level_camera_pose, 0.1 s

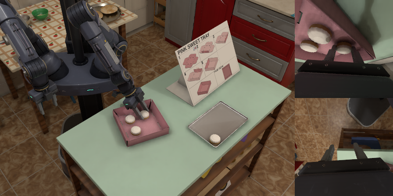R -439 953 928, 1 100 0, 65 -1 76, 60. L -12 1041 976, 48 85 -22, 42 0 91, 47. Base. Camera 1064, 0 69 72, 100 -1 0
R390738482501600500565499576060 L497760494548585478542500591047 B500500500

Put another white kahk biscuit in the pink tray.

L497761494548585478543500590066
